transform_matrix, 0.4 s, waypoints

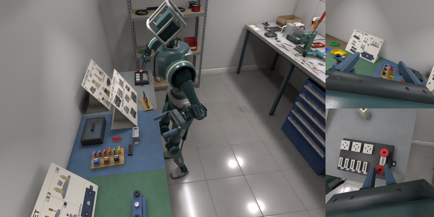R 130 -560 94, 43 9 -90, 19 -98 0, 24. L 272 482 311, 99 11 -7, 11 -99 5, 110. Base. Camera 451 1157 1029, -21 -73 -65, -95 31 -4
right matrix: 0.883 0.192 0.427 0.130 0.172 -0.981 0.087 -0.560 0.436 -0.004 -0.900 0.094; gripper: 0.024
left matrix: 0.064 0.112 0.992 0.272 0.057 -0.992 0.109 0.482 0.996 0.049 -0.070 0.311; gripper: 0.110
base: 0.000 0.000 0.000

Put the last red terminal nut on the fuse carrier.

right matrix: 0.883 0.193 0.427 0.130 0.173 -0.981 0.084 -0.561 0.435 -0.001 -0.900 0.091; gripper: 0.019
left matrix: 0.064 0.112 0.992 0.272 0.057 -0.992 0.109 0.482 0.996 0.050 -0.070 0.311
